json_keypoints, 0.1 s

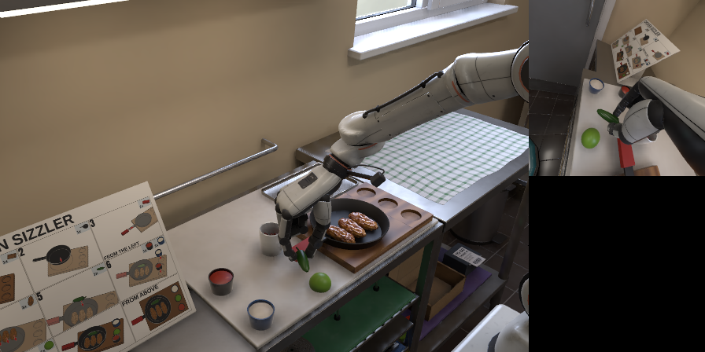R 537 115 99, -8 6 -100, 44 90 2, 5, tips 22 49 176, 22 88 177, 9 62 90, -14 59 80, -31 59 73. Base. Camera -54 759 798, 64 -58 -50, -67 -75 0
{"arm": {"points": [546.3, 107.1, 218.7, 531.6, 103.6, 99.0, 542.4, 125.6, 99.6], "thumb": [21.5, 49.2, 176.1], "index": [22.1, 87.6, 177.1], "middle": [9.5, 62.4, 90.4], "ring": [-14.3, 58.5, 80.5], "little": [-30.7, 58.6, 72.9]}, "base": [0.0, 0.0, 0.000]}

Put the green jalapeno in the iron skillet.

{"arm": {"points": [560.7, 74.5, 225.9, 546.0, 74.6, 106.4, 557.5, 90.9, 106.7], "thumb": [24.5, 77.2, 165.1], "index": [26.1, 60.6, 167.1], "middle": [9.2, 63.9, 89.4], "ring": [-14.9, 60.4, 79.5], "little": [-30.5, 59.3, 71.7]}, "base": [-0.1, -0.2, 0.000]}
